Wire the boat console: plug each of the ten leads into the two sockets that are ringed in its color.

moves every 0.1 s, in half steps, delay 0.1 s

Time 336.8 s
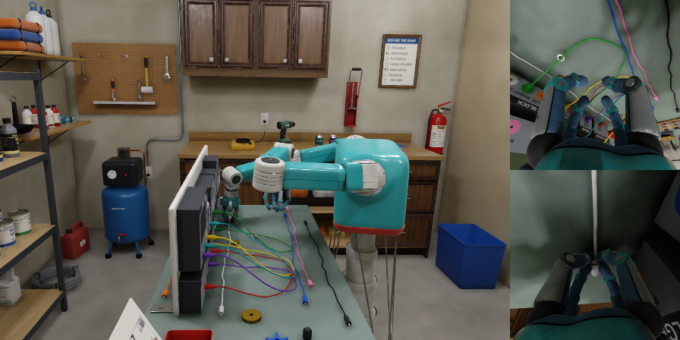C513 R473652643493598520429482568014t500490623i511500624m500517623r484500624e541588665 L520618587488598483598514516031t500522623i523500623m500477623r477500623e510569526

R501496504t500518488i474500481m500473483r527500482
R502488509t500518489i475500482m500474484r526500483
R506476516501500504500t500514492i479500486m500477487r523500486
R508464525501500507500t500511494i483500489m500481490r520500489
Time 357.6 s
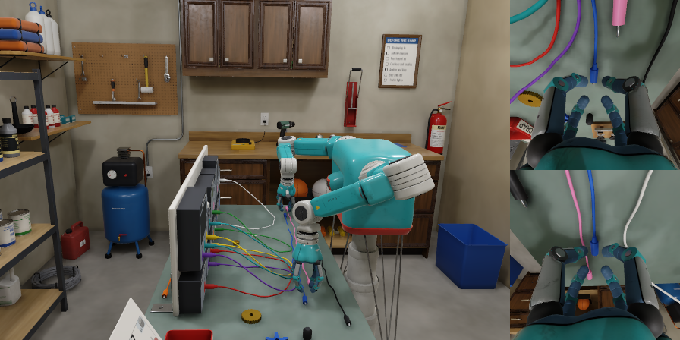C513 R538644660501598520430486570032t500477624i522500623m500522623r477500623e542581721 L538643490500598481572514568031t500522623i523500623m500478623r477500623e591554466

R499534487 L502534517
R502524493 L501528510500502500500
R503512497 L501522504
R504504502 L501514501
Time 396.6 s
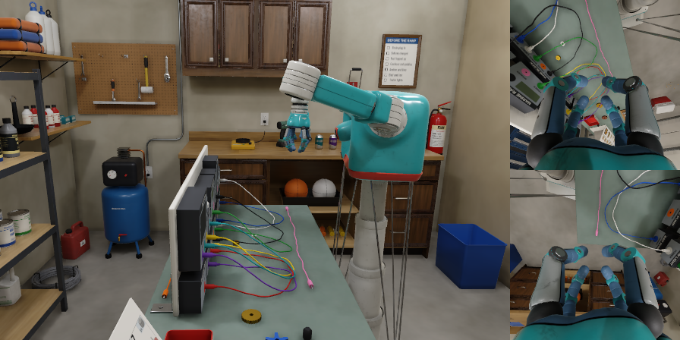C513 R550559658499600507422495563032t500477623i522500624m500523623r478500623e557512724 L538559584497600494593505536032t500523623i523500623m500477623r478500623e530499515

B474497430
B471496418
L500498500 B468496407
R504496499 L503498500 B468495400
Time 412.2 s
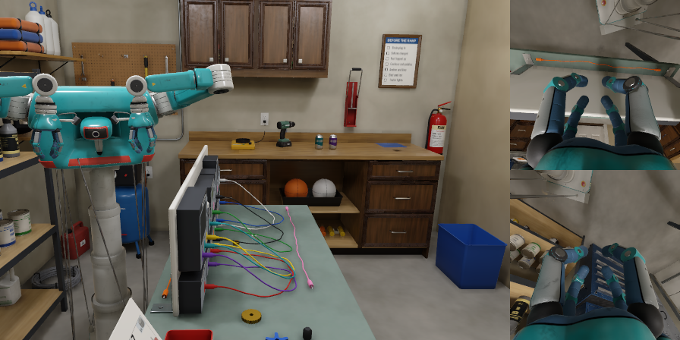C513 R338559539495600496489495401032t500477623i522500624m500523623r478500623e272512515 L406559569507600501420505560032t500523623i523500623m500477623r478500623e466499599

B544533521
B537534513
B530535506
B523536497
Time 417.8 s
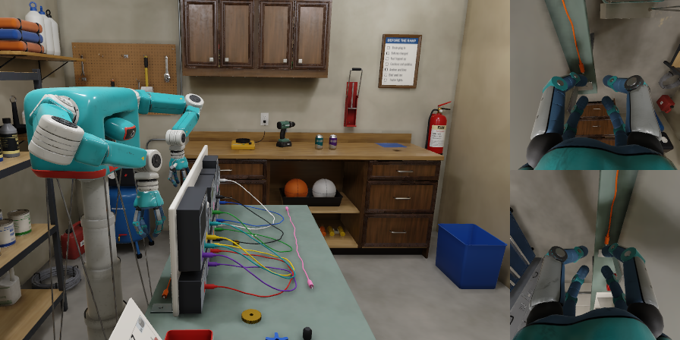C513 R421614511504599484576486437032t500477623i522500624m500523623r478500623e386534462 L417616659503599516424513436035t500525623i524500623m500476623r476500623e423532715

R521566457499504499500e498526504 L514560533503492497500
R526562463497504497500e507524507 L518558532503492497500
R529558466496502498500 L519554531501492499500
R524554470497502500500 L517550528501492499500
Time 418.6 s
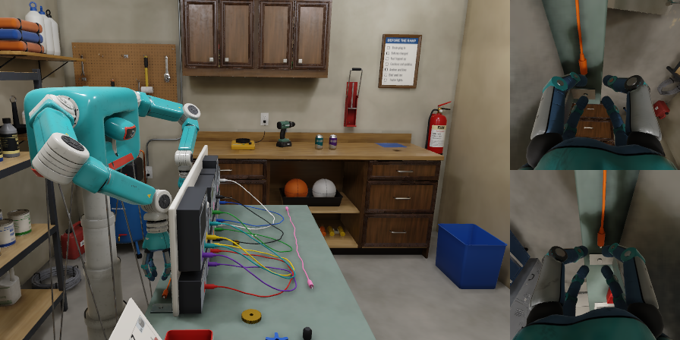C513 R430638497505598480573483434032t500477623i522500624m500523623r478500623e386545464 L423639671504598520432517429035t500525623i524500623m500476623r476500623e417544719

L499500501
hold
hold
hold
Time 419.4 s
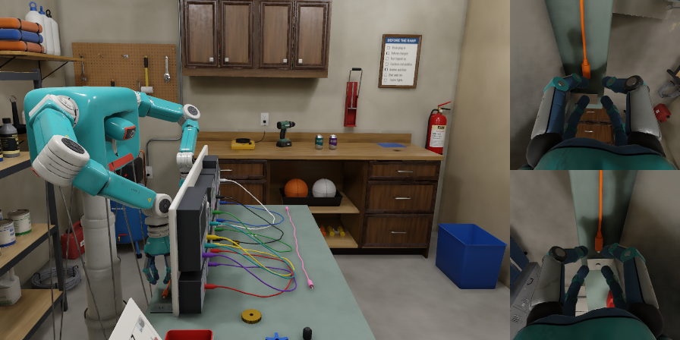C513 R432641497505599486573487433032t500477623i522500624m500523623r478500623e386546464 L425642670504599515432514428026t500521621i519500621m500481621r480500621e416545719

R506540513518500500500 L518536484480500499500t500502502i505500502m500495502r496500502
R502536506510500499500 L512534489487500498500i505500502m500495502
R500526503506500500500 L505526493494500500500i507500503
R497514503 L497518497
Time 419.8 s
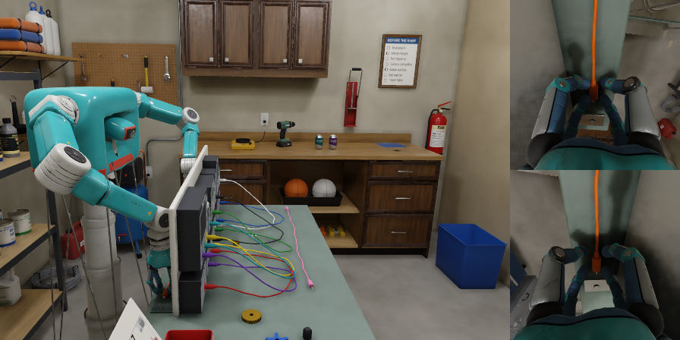C513 R433650500505600498573495432032t500477623i522500624m500523623r478500623e385552466 L428650666505600503432506427027t500521623i520500622m500480622r480500622e415549719

R494504505 L495510497
R491500505 L493502495
R490500504 L493498495
R491498505499500499500 L492498494
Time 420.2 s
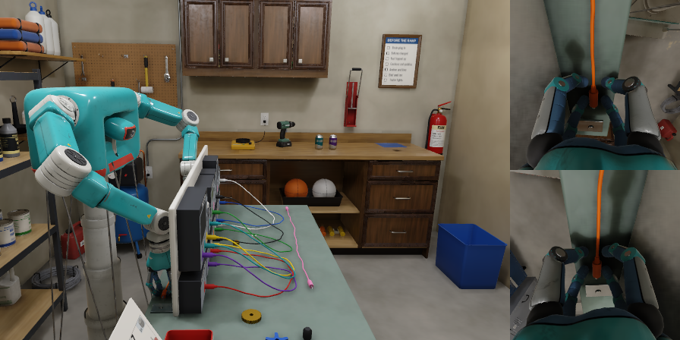C513 R432652501505600498573495432031t500478623i522500624m500523623r478500623e385553466 L427652665505600502432505427029t500521623i522500623m500478623r478500623e415551718

R493498504494500500500 L493498495506500500500
R497498503489502499500 L497498497511500501500t500502501
R501498501483502499500 L500498497518498500500
R503498503477500499500 L501498499521498500500t500503501
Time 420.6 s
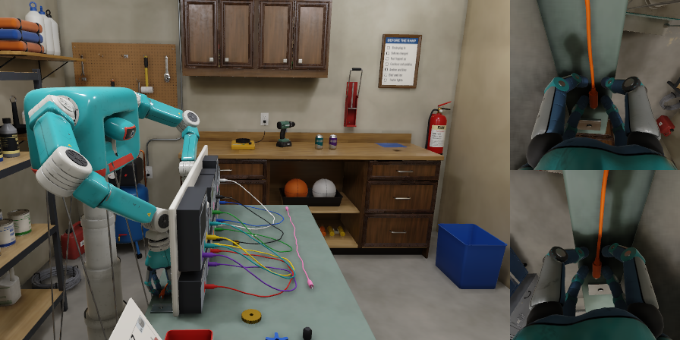C513 R431652502505600492572491432031t500479623i522500624m500523623r478500623e386554467 L427652665504600508432509427029t500521623i522500623m500478623r478500623e416552716

R504498502480500499500e522506515 L503498500518500500500
R503500500487502498500t500499501 L503500500513500499500
Rt500498501
R500500500497500500500 L501502501503498500500t500503501
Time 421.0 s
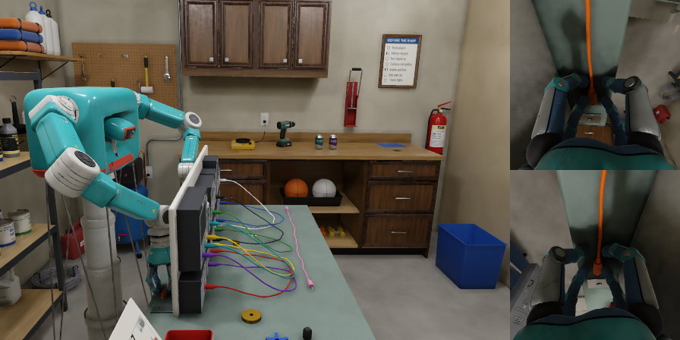C513 R431651502506598481572483433031t500479623i522500624m500523623r478500623e389555469 L427651664504598519433517428030t500522623i522500623m500478623r478500623e419554711

hold
L503502503501500499500
Lt500503502
hold
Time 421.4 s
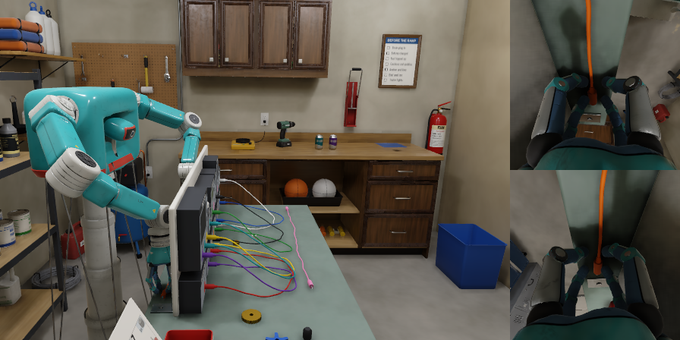C513 R431651502506598480572482433031t500478623i522500624m500523623r478500623e390555470 L427651664504598520433517428030t500522623i522500623m500478623r478500623e419554710

Rt500497501
hold
R501500499 Lt500498501i496500500m500503500r503500500
R504500499500504500500 L504502502501498499500t500496500i495500500m500504500r504500500
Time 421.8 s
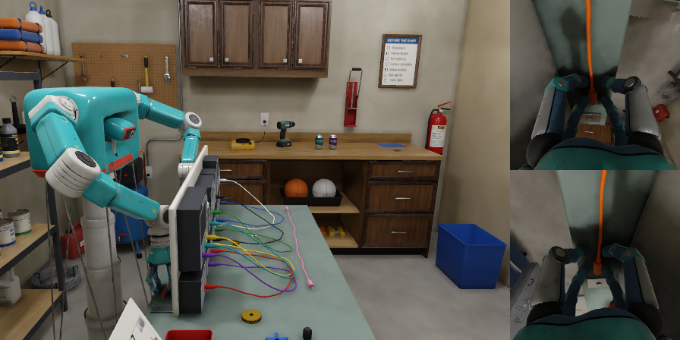C513 R431651502506598480572482433031t500478623i522500624m500523623r478500623e390555470 L427651664504598520433517428030t500522623i522500623m500478623r478500623e419554711

R507500502500508500500t500503501i495500500m500496500r505500500 L506502500501496499500t500495500
R507500502500506500500t500505500i494500500m500495500 L506502500t500495500i495500500m500504500r504500500
Rt500505500i494500500m500495500r506500500 L504500502500498500500t500496500i495500500m500504500r504500500
R501500499t500505500i494500500m500495500r506500500 Lt500496500i495500500m500504500r504500500
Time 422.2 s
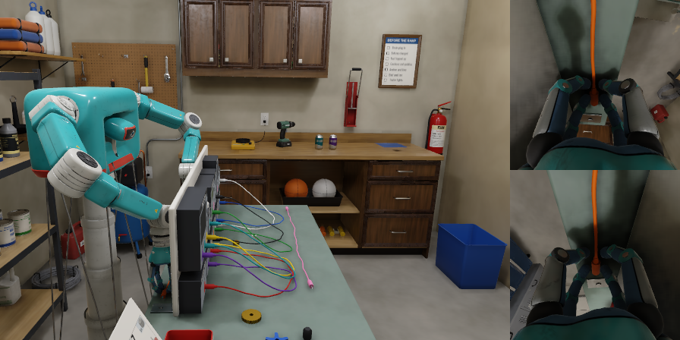C513 R433651502505598480570483430025t500481623i519500624m500520623r481500624e390555470 L428651664504598520434518427020t500516623i517500623m500482623r482500623e420554710

Rt500505500i494500500m500495500r506500500 L501500501t500496500i495500500m500505500r504500500
Rt500505500i494500499m500495500r506500499 Lt500496500i495500500m500499500r502500500
R500500500t500505500i493500499m500494500r504500499 L500502500t500496501i494500500m500499500r499500500
Rt500505500i494500499m500500499r501500499 Li494500500
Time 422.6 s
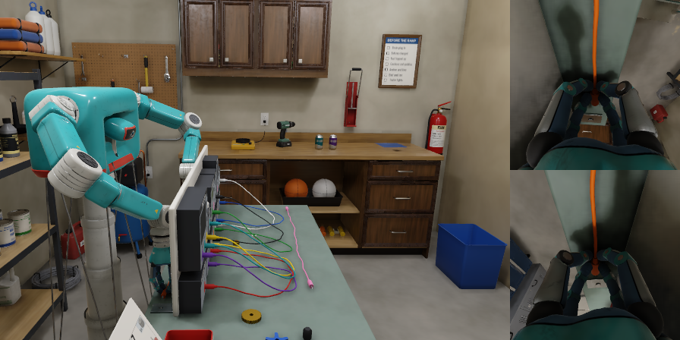C513 R433651502505598480570482430015t500487623i512500624m500516624r486500624e390555470 L428651664504598520434518427014t500511623i512500624m500484623r484500623e420554710

R499502501t500505500i494500499m500500499 Lt500495497i490500494m500512495r511500495
Rt500505500i499500499 Lt500488492i480500487m500522489r522500489
Rt500504498i493500496m500491497r508500497 Lt500482488i473500480m500529483r528500483
Rt500507495i488500493m500486494r513500494 Lt500483489
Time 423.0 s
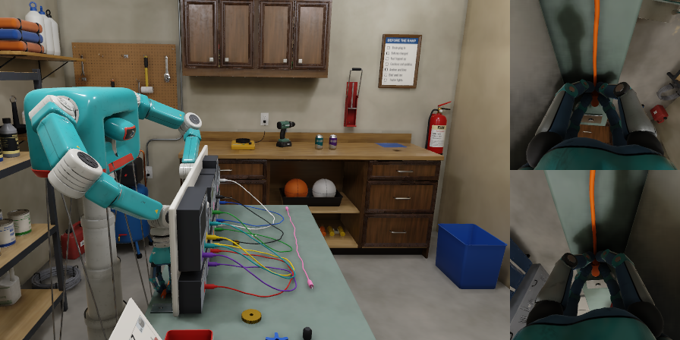C513 R433651502505598480570482430013t500491624i511500624m500517623r485500624e390556471 L428652664504598520434518427010t500509622i509500623m500485623r485500623e420554710

Rt500506496i489500494m500487495r511500495 L499500501i475500482
R496496501i488500494m500487494r512500494 L497496500
R494486505t500507496i487500494m500486494r513500494 L495488497
R491468511500498500500t500508496i486500493m500485493r514500493 L492474491500502500500t500487492i479500486m500524486r523500486e509482498
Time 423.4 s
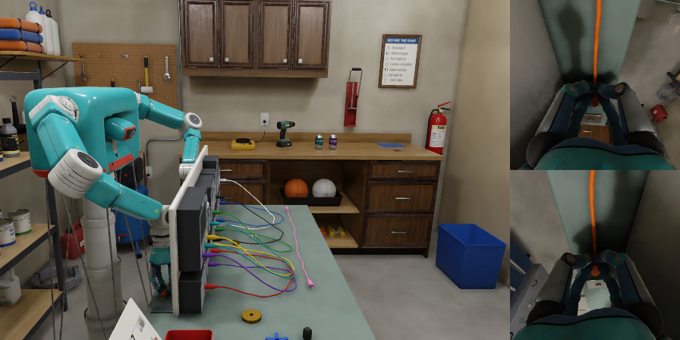C513 R432651502505598480570482430011t500491623i510500623m500515624r486500623e390556471 L428651664504598520434518427009t500508622i508500623m500486623r486500623e420554710

R488450519500494500500t500509495i485500492m500483492r516500492 L490458485500506500500t500489494i482500489m500520489r520500489
R483430529500486500500t500509495i484500491m500482491r517500491 L484440479500514500500
R477412537500476500500t500509494i484500490m500481490r519500490 L479424473500524500500
R473398542499470501500t500510494i483500489m500480489r520500489e504442483 L475408472501534501500
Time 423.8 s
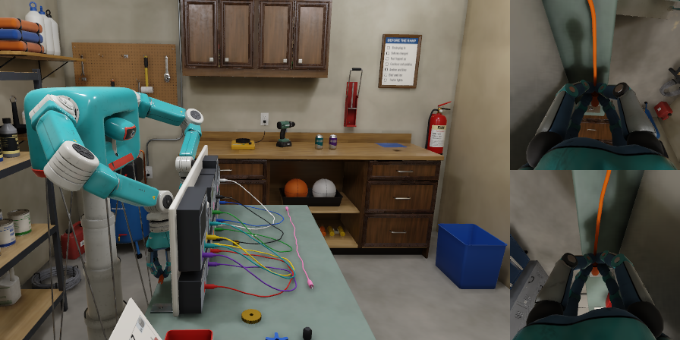C513 R429639507506598480575482436008t500493622i508500623m500514624r486500624e390550468 L425641660505598520429517432009t500509622i509500623m500486623r486500623e422549710

R472390546499464501500t500511494i482500489m500479488r521500488 L473398470503540503500
R472388546500462503500t500511493i481500488m500478487r523500487 L475396469503544503500t500488493i481500488m500521488r521500488e525434480
R473388548498462504500t500512493i480500487m500477486r524500486 L474396467504544504500t500487492i478500486m500524486r524500486e526434475
R476390554497462505500t500513492i479500485m500476485r525500485 L475396466505544509500t500489494i482500489m500520489r520500489e524428470
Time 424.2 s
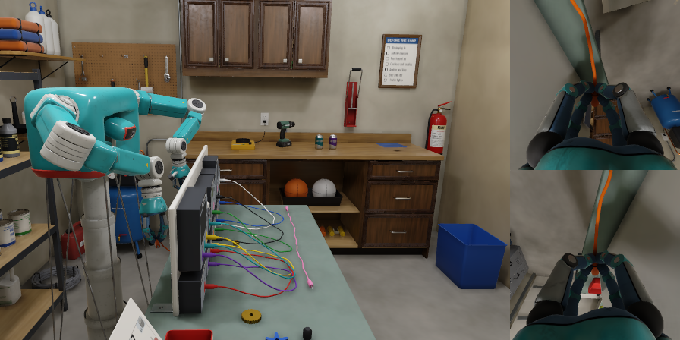C513 R423615517511598482590483459008t500493622i507500623m500514624r486500624e390538465 L420619653510598519411517458009t500508622i509500623m500486623r486500623e426537708

R481394563498464507500t500514491i478500484m500475484r526500483 L479398465505546512500t500487492i480500487m500522487r522500487
R488398574499462508500t500515490i477500483m500473483r527500482 L490396461505546512500t500486491i477500485m500525485r525500485
R494406583498462510500i476500482m500473482r528500481 L497398457504544510500t500484490i475500482m500527483r527500483
R498410588500462506500 L507400454501544504500t500487491i478500485m500524485r524500485
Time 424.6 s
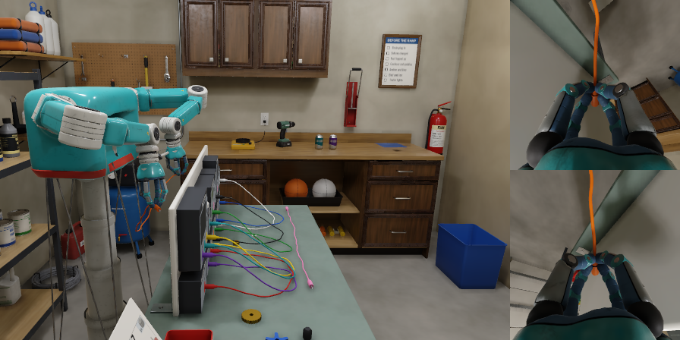C513 R420592532511598484598487488008t500493622i507500623m500514624r486500624e398527469 L417596645509598519401510491009t500508622i509500623m500486623r486500623e431521701

R499412592500462503500 L514402450497546500500t500489493i482500488m500520488r520500488
R499414592501462499500e559452573 L516404449495546497500
R499414592503464497500 L517404450493544495500
R499420584502466496500 L515412454495540494500
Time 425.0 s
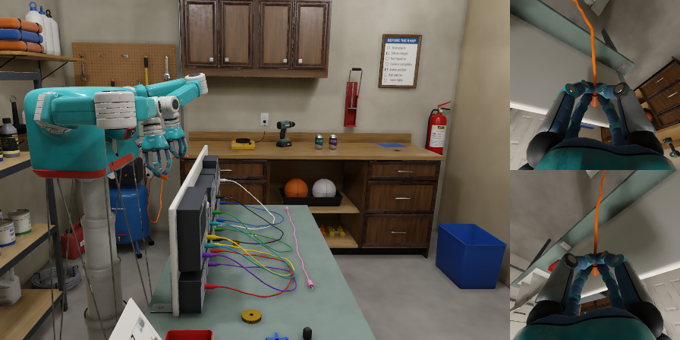C513 R420573551515598488598488517007t500493622i507500623m500514624r486500624e412518484 L421575633515598513404511526009t500508622i509500623m500486624r486500623e431506695

R499432571502470496500 L512424462496534496500
R498452549501480499500 L510446472499524499500
R498470528500488500500 L505468482500514500500
R501484513500494500500 L501484492500508500500
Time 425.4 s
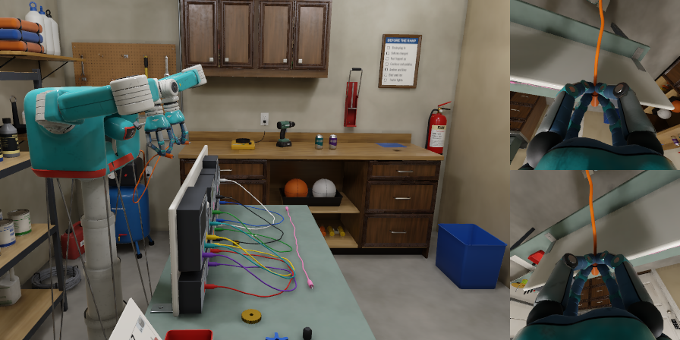C513 R420561565518598491592486535007t500493622i507500623m500514624r486500624e419509497 L424561626519598507412514546009t500508622i509500623m500486624r486500623e429497692

R500494503 L499494499
hold
hold
hold
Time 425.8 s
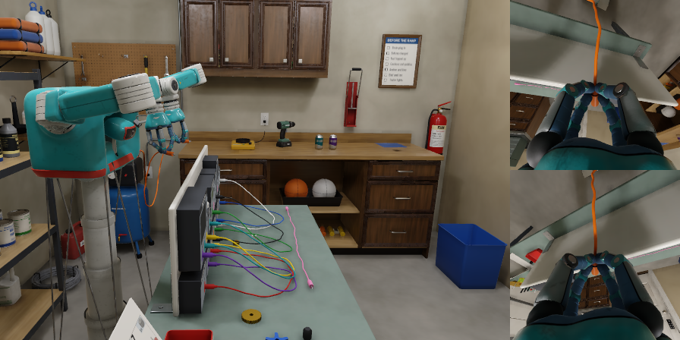C513 R420560566518598492592486537007t500493622i507500622m500514624r486500624e420508499 L424560625519598506414514548009t500508622i509500623m500486624r486500623e429496692

hold
Ri477500483
R497498500
hold
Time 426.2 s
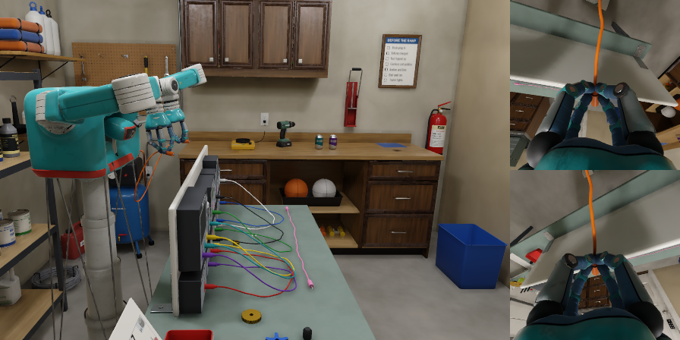C513 R420560566518598492592486537007t500494622i506500622m500514624r486500624e420508499 L424560625519598506413514548009t500508622i509500623m500486624r486500623e429496692

hold
R499498499
hold
hold
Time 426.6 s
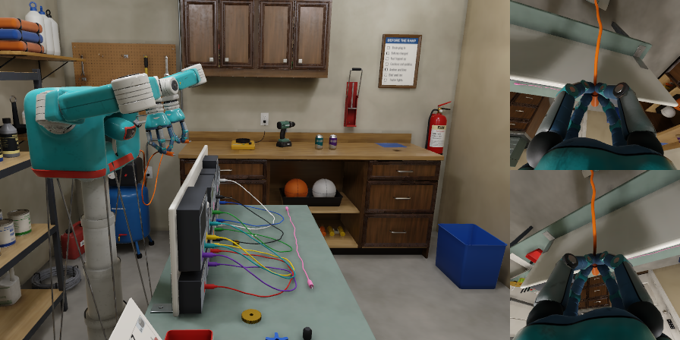C513 R420560566518598492592486537007t500494622i506500622m500514624r486500624e420508499 L424560625519598506413514548009t500508622i509500623m500486624r486500623e429496692

hold
hold
hold
hold
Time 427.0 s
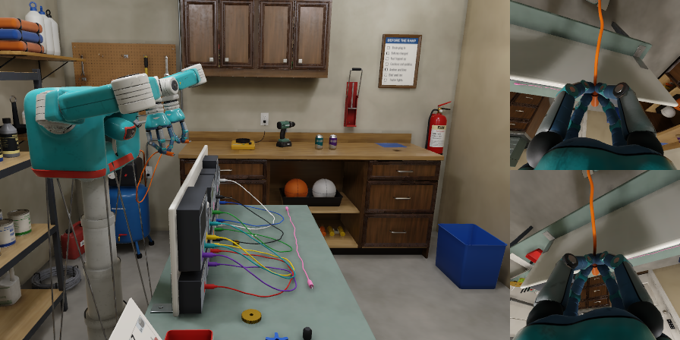C513 R420560566518598492592486537007t500494622i506500622m500514624r486500624e420509499 L424560625519598506413514548009t500508622i509500623m500486624r486500623e429496692

hold
hold
hold
hold
